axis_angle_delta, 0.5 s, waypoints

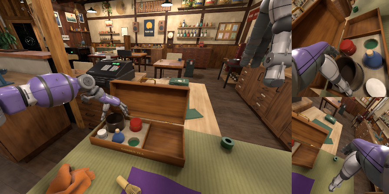R 419 -23 429, 0 0 -100, 100 0 0, 96, tips 15 -12 123, 21 106 124, 4 106 125, -13 107 122. L 531 421 97, 0 0 -100, -75 66 1, 96, tips 15 16 122, 21 -109 123, 4 -109 124, -13 -109 120. Base. Head 29 28. Camera 187 44 467, 78 43 -46, 48 -88 0

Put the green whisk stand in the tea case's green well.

right position: 0.0 0.0 0.0
left position: -4.0 -4.6 5.8; rotation: -0.01 -0.01 1.00 18.9; thumb: 0.0 0.0 0.0; index: 0.0 0.0 0.0; middle: 0.0 0.0 0.0; ring: 0.0 -0.1 0.0
